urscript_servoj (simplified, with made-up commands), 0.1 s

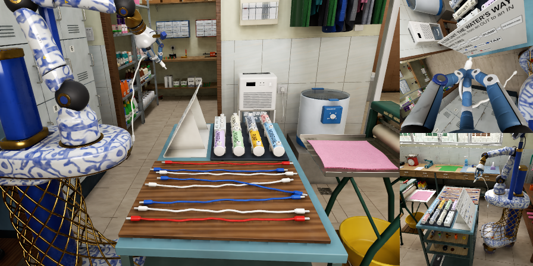R joints 3 -26 20 125 44 58 141, 327 241 1219, 27 57 -78, -70 -44 -56, 0, tips 0 -8 148, 5 3 147, -8 6 148. Torso joints 563. Base. Camera 599 -917 1345, -9 92 -37, 100 8 -4
servoj([0.0563, -0.4476, 0.3459, 2.1892, 0.7740, 1.0129, 2.4653])
rq_move(255)
set_thumb([0.000, -0.008, 0.148])
set_index([0.005, 0.003, 0.147])
set_middle([-0.008, 0.006, 0.148])
set_torso([0.563])
set_base([0.000, 0.000, 0.0000])

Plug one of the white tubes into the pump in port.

servoj([0.0564, -0.4480, 0.3429, 2.1893, 0.7743, 1.0155, 2.4636])
set_thumb([0.000, 0.000, 0.144])
set_index([-0.003, -0.002, 0.142])
set_middle([0.003, -0.002, 0.142])
set_base([0.000, 0.008, 0.0001])
